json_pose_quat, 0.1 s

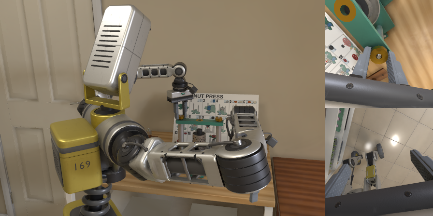R 330 -270 214, 0 0 -100, -7 -100 0, 110. L 463 318 234, 1 0 -100, -100 -2 -1, 30. Base. Camera -223 -931 720, 41 86 -30, 90 -44 -3
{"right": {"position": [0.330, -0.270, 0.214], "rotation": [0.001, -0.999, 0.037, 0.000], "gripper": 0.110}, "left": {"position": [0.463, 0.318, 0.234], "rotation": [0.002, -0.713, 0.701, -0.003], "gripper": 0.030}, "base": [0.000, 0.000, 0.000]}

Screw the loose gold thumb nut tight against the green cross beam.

{"left": {"rotation": [0.002, -0.554, 0.832, -0.003], "gripper": 0.020}}
